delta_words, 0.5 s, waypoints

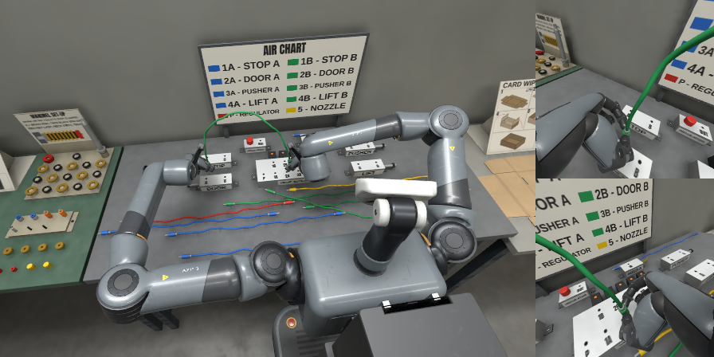R 56 748 683, -60 73 32, 61 16 77, 0, tips 14 35 107, 25 57 110, 6 45 63, -14 43 56. L -231 746 680, 53 73 42, 75 -17 -64, 2, tips 18 -33 108, 25 -57 109, 6 -46 63, -14 -43 56. Base. Camera 854, -2 77 64, 100 3 0

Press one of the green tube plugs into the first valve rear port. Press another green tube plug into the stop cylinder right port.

R left 24 down 17 away 59 tipright 1t503511495i499489493m500500500r500500500 L right 9 down 16 away 90 tipaway 0 close 2t505477487i498521483m500500500r500500500 B500500500
